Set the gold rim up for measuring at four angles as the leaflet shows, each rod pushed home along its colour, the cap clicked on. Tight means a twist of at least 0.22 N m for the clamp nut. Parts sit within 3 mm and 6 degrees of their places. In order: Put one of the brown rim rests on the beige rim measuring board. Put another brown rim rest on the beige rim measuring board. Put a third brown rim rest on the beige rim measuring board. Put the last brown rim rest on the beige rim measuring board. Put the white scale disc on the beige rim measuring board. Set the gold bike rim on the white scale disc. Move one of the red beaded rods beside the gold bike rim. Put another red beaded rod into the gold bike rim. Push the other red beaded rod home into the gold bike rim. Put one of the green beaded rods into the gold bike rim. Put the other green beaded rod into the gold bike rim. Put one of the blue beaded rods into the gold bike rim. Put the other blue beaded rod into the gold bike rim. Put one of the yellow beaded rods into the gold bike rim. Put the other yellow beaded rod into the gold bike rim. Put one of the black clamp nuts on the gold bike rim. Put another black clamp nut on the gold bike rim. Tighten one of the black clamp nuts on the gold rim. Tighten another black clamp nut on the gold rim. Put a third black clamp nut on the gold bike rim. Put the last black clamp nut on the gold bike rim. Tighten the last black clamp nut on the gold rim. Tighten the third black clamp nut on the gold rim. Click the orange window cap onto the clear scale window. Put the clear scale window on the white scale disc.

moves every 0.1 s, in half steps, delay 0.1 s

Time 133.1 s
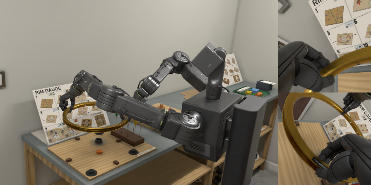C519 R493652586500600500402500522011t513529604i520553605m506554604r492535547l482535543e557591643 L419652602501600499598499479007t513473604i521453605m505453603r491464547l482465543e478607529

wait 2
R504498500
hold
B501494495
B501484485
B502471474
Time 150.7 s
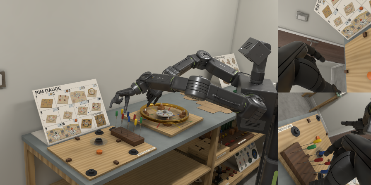C519 R523650640465593514446493416036t512506605i512574605m505537562r492534555l482533550e600599707 L481644599472586457596520479040t513497606i513424605m505463562r492466555l482467550e568600558

R437496478518468523500t500510500i500488500 L494558468471538507500t499491499i499512500e502538456
R437500478516468524500t501500500i500498500 L498572479471538507500t500489500i500505500
R437500478516468524500t501507499i501492499m500500499r500500499l500500499 L504582488471538507500t500489500i500505500
R442502478516470524500t500502500i500496500m500500501r499500500l500500501 L504584494474536506500t500499500e495560472
R457500485512478519500t500504499i501494499m501500500r500500499l501500500 L506564498481526506500t501495499i501510498m500500499r500500499l500500499
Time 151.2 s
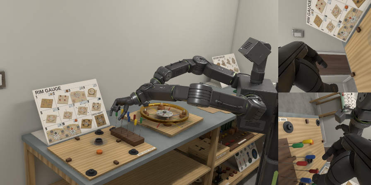C519 R510649635449585516466497406018t513518604i513562605m505537562r492534555l482533549e595606699 L479653592456575451585518451022t513486604i513439605m505464562r492466555l482467550e569605549

Rt500499500i499500500m500500501r500500501l500500501 L504538499t500497500i500501500m500500501r500500501l501500500
Ri500501500 Lt500496500m500500501r500500501
L505502502498502501500i500501500r500500501
Lt500491499i501510498m500500498r500500498l500500498
R504500500500500500500 Lt500499500i500501500m500500499r500500499l500499500
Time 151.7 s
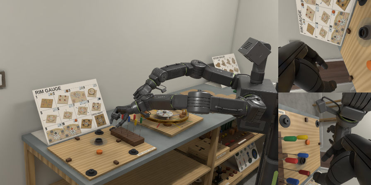C519 R504649633441580515476500403015t513520604i513559605m505537562r492534556l482533550e592611695 L479662592448569450579516440015t513481604i513443605m505464563r492466556l483468550e569611546

R504504500 Li499495501
R502532499 Lm500500501r500500501l500500501
R499560498e493530492
R499580498e493538492 Li500499500
R499580498e492538490
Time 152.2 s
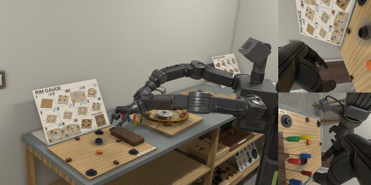C519 R504653633442580515476500403015t513520604i513559605m505537563r492534556l482533550e592612695 L479662592448569450579515440014t513480604i513442605m505464562r492466555l482467550e569611546

R502568499
R504552500
R505534502
hold
hold
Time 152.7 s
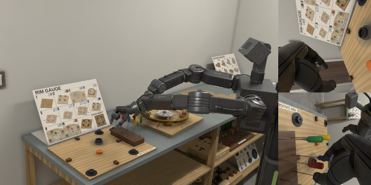C519 R503666632442580515476500403015t513520604i513559605m505537563r492534556l482533550e591618694 L479662592448569450579515440015t513480604i513442605m505464562r492466555l482467550e569611546

hold
hold
Rt500502500i500499500
Rt500504500i500496500
hold
Rt500504500i500496500
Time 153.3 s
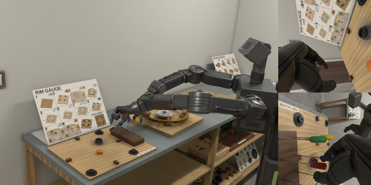C519 R503667632442580515476500403011t513523604i513557605m505537563r492534556l482533550e591618694 L479662592448569450579515440015t513480604i513442605m505464562r492466555l482467550e569611546

Rt500503500i500496500
Rt500503500i500496500
Rt500503500i500496500
Rt499503500i500496500
Rt499503500i500496500
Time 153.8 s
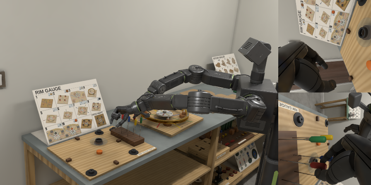C519 R503667632442580515476500403004t513527604i513551605m505537563r492534556l482533550e591618694 L479662592448569450579515440015t513480604i513442605m505464562r492466555l482467550e569611546

hold
Rt501504499i501496499m500500499r500500499
Rt501508497i501492497m500500498r500500498l501500498
Rt502512496i502489496m500500497r500500497
Rt501511496
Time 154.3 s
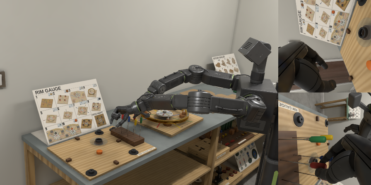C519 R503667632442580515476500403001t513529604i513549605m505537561r492534555l482533549e591618694 L479662592448569450579515440015t513480604i513442605m505464562r492466555l482467550e569611546

Rt501511497i502489496m500500497r500500498l501500498
Rt500509498i501491497r500500498
Rt500505499i500494498m500500497r500500498l500500498
Rt500504499i500496499r500500498l500500498
Rm500500498r500501498
Rt501504499i501496499
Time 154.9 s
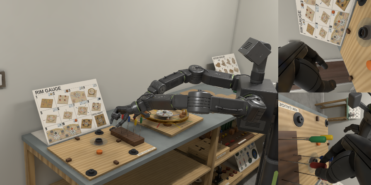C519 R503667632442580515476500403002t513529604i513549605m505537557r492533551l482533546e591618694 L479662592448569450579515440015t513480604i513442605m505464562r492466555l482467550e569611546

Rt500501500i500498500m500500501r500500501l500500501
Rt500499500i500500499m500500501
Rt500499500i500501500
Rt500498500i500502500
Rt500498500i500503500
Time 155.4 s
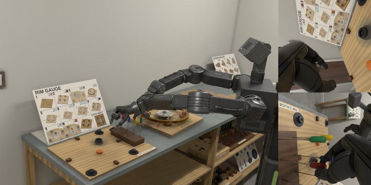C519 R503667632442580515476500403004t513527605i513550605m505537557r492534551l482533546e591618694 L479662592448569450579515440015t513480604i513442605m505464562r492466555l482467550e569611546

Rt500495500i499506500m500500501r500500501
Rm500500502r500500502l500500501
hold
Rm500500502r500500502l500500502
Rm500500502r500500502
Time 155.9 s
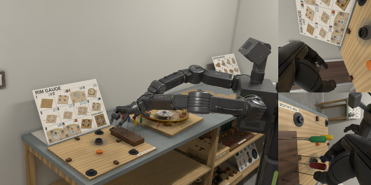C519 R503667632442580515476500403012t513522605i512556606m505537559r492534554l482533548e591618694 L479662592448569450579515440015t513480604i513442605m505464562r492466555l482467550e569611546

hold
Rm500500502r500500501l500500501
R506498500
hold
Rm500500501l501500501
hold
R505498502
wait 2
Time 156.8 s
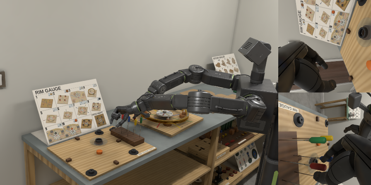C519 R504667632442580515476500403012t513522605i512557606m506537562r492534555l483533550e591618694 L479662592448569450579515440015t513480604i513442605m505464562r492466555l482467550e569611546

hold
Rt500503500i500496500
Rt500506500i501493500
Ri501493500
Rt500505500i501493500
Rt500505500i501493500
Rt500502499i500496499
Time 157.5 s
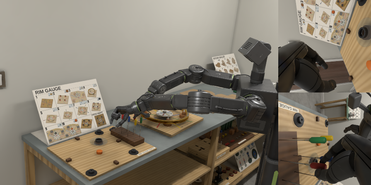C519 R504667632442580515476500403003t513527605i513550606m506537562r492534555l483533550e591618694 L479662592448569450579515440015t513480604i513442605m505464562r492466555l482467550e569611546

Rt501507498i501493497m500500499l500500499
Rt501511496i502489495m500500497r500500498l500500498
Rt502515495i502490495
Rt501516495i502488495m500500497r500500497l500500498
Rt501516496i502485495m500500497l500500498
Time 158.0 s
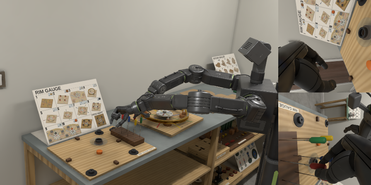C519 R504667632442580515476500403001t513528604i513547606m506537560r492534554l482533548e591618694 L479662592448569450579515440015t513480604i513442605m505464562r492466555l482467550e569611546

Rt501515496i503484495r500500498
Rt501514496m500500497r500500498l501500498
hold
Rm500500498r500500498l500500498
R503494501500498500500t501511497i500488496 L501496504501502497500
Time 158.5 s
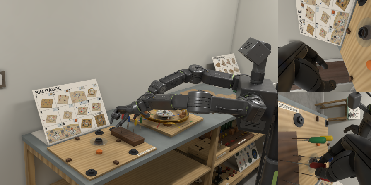C519 R504666632441580515476500403001t513529605i515548607m506537556r492533550l483533546e591618694 L479662592448569450579515440015t513480604i513442605m505464562r492466555l482467550e569611546

R503466503502486499500t500504499i499496499r500501500l500500501 L499482518502508488500
R501432504502472499500t500499500i500501500m500500501r500500501 L497468531502514478500
R500404506500460500500i501501500 L498468533
R501398508498456501500t500498500i501502500 L501476523501508487500
R502422506498466501500t500498500i500502500
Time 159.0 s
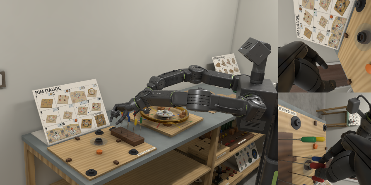C519 R503659632441580509486501401003t512527605i515550607m506537555r492534550l482533546e591619695 L478659595452574453577509436015t513480604i513442605m505464562r492466555l482467550e568609548

Rt500495499i499506499m500500501r500500501 L503496503
R504482500500490500500t500491499i499509499m500500504r500500502l500500501
Rt500494500i498507499m500500505
Rt500497500m500500504r500500502l500500501
Rm500500503l500500501
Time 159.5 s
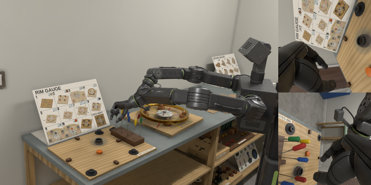C519 R503649632440580499502500400015t512520605i514558606m506537559r492533552l482533547e591619693 L478658596453575454576507435015t513480604i513442605m505464562r492466555l482467550e568608549

R503498501r499500502l500500501
Rt500501500l500500501
Rl500500501
R503498503500502500500r500500501l500500501 L503498503t500498500i500502500
R505498517500514500500i500499500l500500501e503486512 L513496510512496497500t500497500i500503500
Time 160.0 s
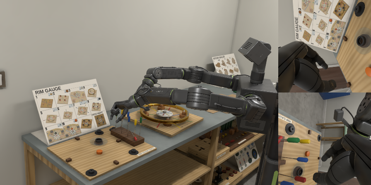C519 R503649632440580499502500400015t512520605i513559606m506537562r491533554l482533548e591619693 L478658596453575454576507435015t513480604i513442605m505464562r492466555l482467550e568608549

R505498535500526500500l500500501 L520494518527490491500t501492499i501509498m500500498r500500498l500500499
R505496550501538502500 L529494523540486486500t500501500i500501500m500499500r499500500l501500500
R505494556499544503500 L533494528545484484500t500495499i500506499m500500499r500500499l500500499
R504494559498546501500 L535494527548482485500t499502501i499497501m500500501r500500501l500500501
R503496557498546501500 L535494527548482485500
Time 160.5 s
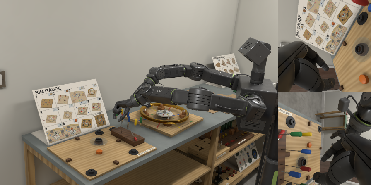C519 R503649639440580509485501401015t512520605i513559606m506537562r492533555l482533549e593614699 L482658599460585465580513442008t513476604i513447605m505463561r491466555l482467550e569609547

R503496557500546500500e517452515 L535496527548482485500e507506484
R501494558500546500500e516450507 L535496527548482485500
R501494558500546500500 L535496527548482485500
R502494559500546500500 L535496527547482483500l500500499
R501496558500546500500 L535498527547484483500
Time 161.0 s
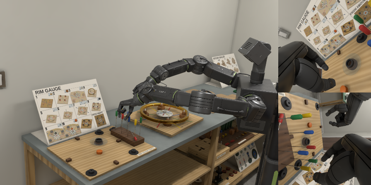C519 R503648650446580527456500410015t512520605i513558606m506537562r492533555l482533549e596604703 L488657605473596490588521458010t512477605i513445605m505463562r492466556l482467551e571610543

R501496558500546500500 L532496526545484484500
R502496542500534500500 L525498520534488489500
L516498513521492494500
L509498507
R504498505
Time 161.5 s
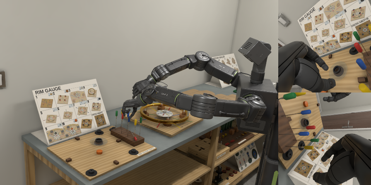C519 R503648660455580540434500425015t512520605i513558606m506537562r492533555l482533549e598599703 L494657610482597514594521473011t512477605i513445605m505463562r492466556l482467550e572613539

R503498503500502500500
hold
hold
hold
B500500502
B501507510
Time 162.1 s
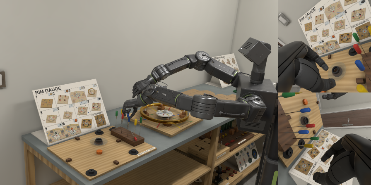C519 R503648661456580541433500426015t512520605i513558606m506537562r492533555l482533549e598599702 L494657611482597515594522474011t512477605i513445605m505463562r492466556l482467550e572613539

B502521526
B504536543
B504544553
B504545554
B504538546
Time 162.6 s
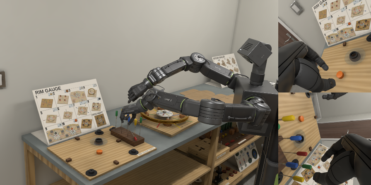C519 R496648632452580535441500419015t512520605i513558606m506537562r492533555l482533549e586599683 L492657581480597513596521484011t512477605i513445605m505463562r492466556l482467550e577613518

B503524530
hold
hold
hold
hold
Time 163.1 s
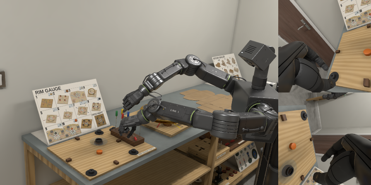C519 R492648606448580531448500414015t512520605i513558606m506537562r492533555l482533549e577599666 L493657555479597511597522492011t512477605i513445605m505463562r492466556l482467550e583613500

hold
hold
hold
hold
hold
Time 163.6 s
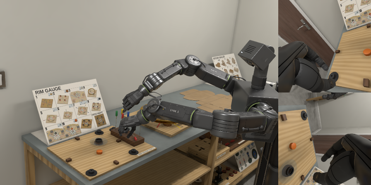C519 R492648605448580531448500414015t512520605i513558606m506537562r492533555l482533549e577599665 L493657554479597512597521493011t512477605i513445605m505463562r492466556l482467550e583613500

hold
R504500499
hold
L503498501
R502498506500502500500 L505500507502500499500
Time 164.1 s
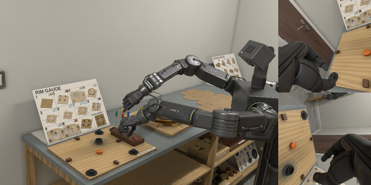C519 R492648606449580531448500414015t512520605i513558606m506537562r492533555l482533549e577599665 L493657555479597511597522492011t512477605i513445605m505463562r492466556l482467550e583613500

R499496518500512500500 L511516532513496499500
R494496533500526500500 L521534563529490497500
R491496547500538500500 L529552588541486494500
R489496554500544500500 L532558601547484494500
R490496556501546502500e496508495 L534562607550482495500
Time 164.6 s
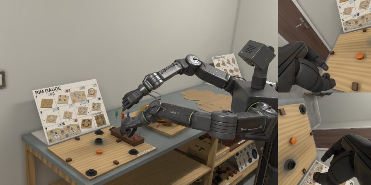C519 R491648609452580536440500420015t512520605i513558606m506537562r492533555l482533549e577598665 L495661562480596521598521499011t512477605i513445605m505463562r492466556l482467550e582616501

R490494556501546502500 L534564607550482495500
R488494556501546502500e495510493 L535564609552482494500e475564529
R488496556500546500500e495508483 L535564609552484494500
R488496556500546500500e496508478 L535564609552482494500
R488496556500546500500 L537566608552482494500
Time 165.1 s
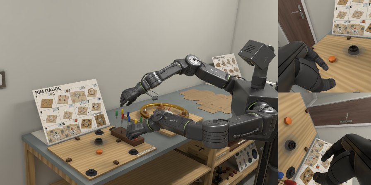C519 R489647621465580549418500442015t512520605i513558606m506537562r492533555l482533549e577599664 L501674584480585549598514516011t512477605i513445605m505463562r492466556l482467550e577627505

R488494556501546502500 L537564608552482494500
R487494555501544502500e490526480 L534564603550484495500
R493496542501534502500 L527548578537488496500
R498498527
hold
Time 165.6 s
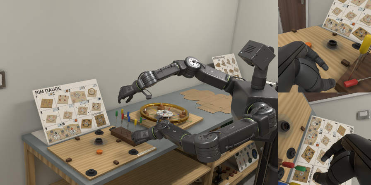C519 R486646631481580557405500469015t512520605i513558606m506537562r492533555l482533549e576601661 L507686605477565572595502530011t512477605i513445605m505463562r492466556l482467550e575646514

hold
hold
hold
hold
hold
hold
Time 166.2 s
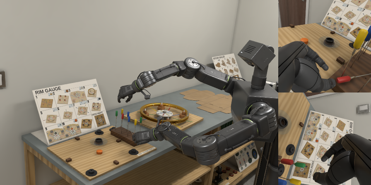C519 R486646633483580558404499473015t512520605i513558606m506537562r492533555l482533549e576602660 L508687607476563574595500531011t512477605i513445605m505463562r492466556l482467550e575649515

L501500502
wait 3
L503498501
hold
hold
L502504510503500501500
L503510518503502501500
L504516526504504500500e494512522
L502516527e494510522
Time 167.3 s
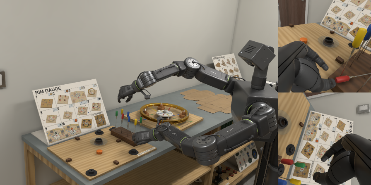C519 R486646633483580558404499472015t512520605i513558606m506537562r492533555l482533549e576602660 L508688608476562575595500531011t512477605i513445605m505463562r492466556l482467550e575650516

L500516526503502501500e493510525
L499514524
L497514520
L497514520
hold
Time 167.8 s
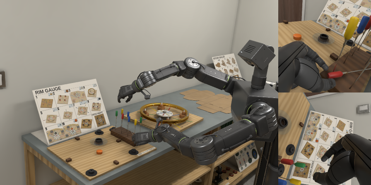C519 R486646633483580558404499472015t512520605i513558606m506537562r492533555l482533549e575602660 L508691613477561576596500529011t512477605i513445605m505463562r492466556l482467550e574652520

hold
hold
hold
Lt499496500i500503500
Lt500494500i501506500
L501502502t500494500
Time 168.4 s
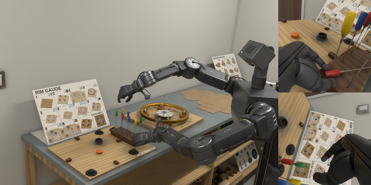C519 R486646633483580558404499472015t512520605i513558606m506537562r492533555l482533549e575602660 L507692614477561576596500529010t513477605i513445606m505463562r492466556l482467550e574653522

Lt499494500i500506500
Lt499494500i501506500
L503500501t499495498i501504498
Lt499491496i501508496m500500498r500500498l501500499
Lt500487494i502512494m500500497l501500498
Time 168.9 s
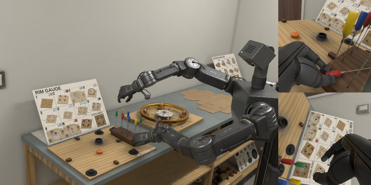C519 R487646633483580558404499472015t512520605i513558606m506537562r492533555l482533549e575602660 L507692614477561576596500529002t514472606i514451606m505463562r492466556l482467550e574653522

Li502512496r500500497
Lt499489497i501509497m500500497l501500498
Lt499494498i501506498r500500498l500500498
Lt499495499i501505499m500500497r500500498l500500498
Lr500500498
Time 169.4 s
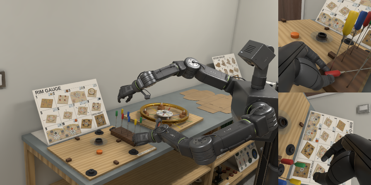C519 R486646633483580558404499472015t512520605i513558606m506537562r492533555l482533549e575602660 L507692615477561576596500529001t514471604i513451605m505463558r492466552l483467547e574653522

Lr500499498l500499499
Li500507497
Li500506498l501501500
hold
hold
